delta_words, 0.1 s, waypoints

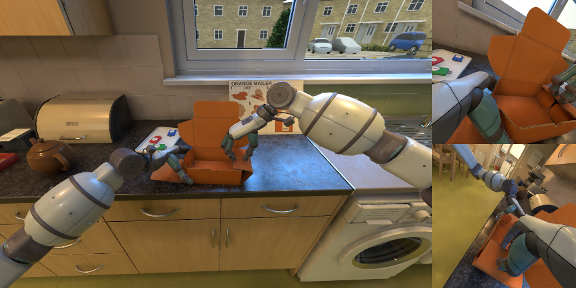R 91 390 498, 0 100 0, -100 0 3, 26, tips 25 38 152, 29 82 152, 4 87 150. L -94 464 518, 79 62 -2, -3 1 -100, 119, tips 19 18 147, 29 -140 143, 6 -139 151. Base. Head 0 34. Camera 489, 0 56 83, 100 0 0

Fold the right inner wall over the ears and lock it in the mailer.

R down 1 close 7t497494501i493506502m505469455 L left 1 tipright 1 close 1t500496502i500500501m499504501 B500500500 E499500
